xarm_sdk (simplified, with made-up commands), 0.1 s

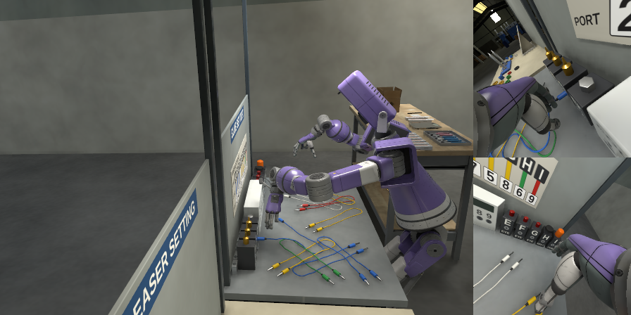R 462 -351 224, 0 0 -100, 99 -17 0, 96, tips 15 -12 123, 23 106 124, 6 106 125, -10 40 66. L 543 250 93, 7 0 -100, 6 -100 1, 22, tips 14 -29 124, 23 -66 125, 6 -65 125, -10 -42 59. Base. Camera 231 1660 899, 29 -90 -32, -96 -29 -5
right.set_servo_cartesian([461.6, -350.6, 224.0, -179.9, -0.2, 80.1])
right.set_gripper_position(850)
right.move_thumb(15.0, -12.3, 123.0)
right.move_index(23.3, 105.5, 124.3)
right.move_middle(6.2, 106.3, 125.3)
right.move_ring(-10.1, 40.3, 66.0)
left.set_servo_cartesian([542.7, 250.0, 93.4, 179.6, -4.2, 3.5])
left.set_gripper_position(194)
left.move_thumb(14.1, -29.0, 123.8)
left.move_index(23.2, -66.4, 125.2)
left.move_middle(6.2, -65.3, 124.9)
left.move_ring(-10.0, -41.6, 59.3)
base.move(0.0, 0.0, 0.0)

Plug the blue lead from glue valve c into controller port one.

right.set_servo_cartesian([461.6, -350.9, 223.9, -179.9, -0.2, 80.1])
right.move_thumb(14.9, -12.0, 123.1)
right.move_index(23.1, 105.6, 124.3)
right.move_middle(5.9, 106.3, 125.3)
right.move_ring(-10.1, 40.4, 65.9)
left.set_servo_cartesian([531.8, 188.4, 91.8, 179.9, -3.7, -10.2])
left.set_gripper_position(227)
left.move_thumb(14.6, -26.6, 123.8)
left.move_index(23.6, -68.1, 125.5)
left.move_middle(6.1, -67.2, 125.2)
left.move_ring(-10.0, -40.6, 64.7)
base.move(0.1, 0.0, 0.0)
